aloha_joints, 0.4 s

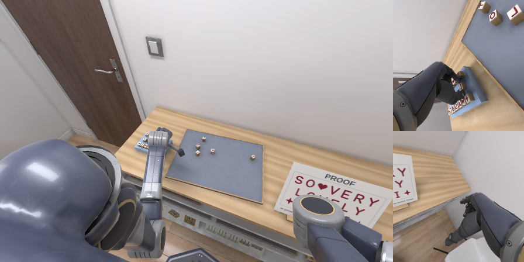R joints -13 59 71 127 -43 -99 -45, 334 -444 257, 0 0 -100, 68 -73 0, 72, tips 15 -12 123, 15 106 124, 6 44 75, -10 40 66, -22 39 60. L joints 11 7 21 96 -12 -59 -28, 439 463 52, -10 44 -89, -98 -21 0, 11, tips 15 -28 124, 16 -65 125, 6 -45 67, -10 -41 59, -22 -41 54. Torso joints 640. Base. Head 32 47. Camera 100 43 700, 58 36 -73, 53 -85 0
[0.186, 0.126, 0.370, 1.673, -0.201, -1.028, -0.486, 0.12, 0.015, -0.028, 0.124, 0.016, -0.065, 0.125, 0.006, -0.045, 0.067, -0.010, -0.041, 0.059, -0.022, -0.041, 0.054, -0.231, 1.023, 1.237, 2.222, -0.742, -1.724, -0.793, 0.75, 0.015, -0.012, 0.123, 0.015, 0.106, 0.124, 0.006, 0.044, 0.075, -0.010, 0.040, 0.066, -0.022, 0.039, 0.060, 0.640, 0.000, 0.000, 0.000, 0.560, 0.821]

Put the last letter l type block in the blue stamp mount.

[0.169, 0.156, 0.350, 1.752, -0.045, -1.172, -0.558, 0.14, 0.015, -0.027, 0.124, 0.016, -0.066, 0.125, 0.006, -0.046, 0.070, -0.010, -0.040, 0.065, -0.021, -0.039, 0.058, -0.230, 1.023, 1.237, 2.222, -0.742, -1.724, -0.793, 0.75, 0.015, -0.012, 0.123, 0.016, 0.106, 0.124, 0.006, 0.044, 0.075, -0.010, 0.041, 0.067, -0.021, 0.040, 0.061, 0.640, 0.000, 0.000, 0.000, 0.559, 0.821]
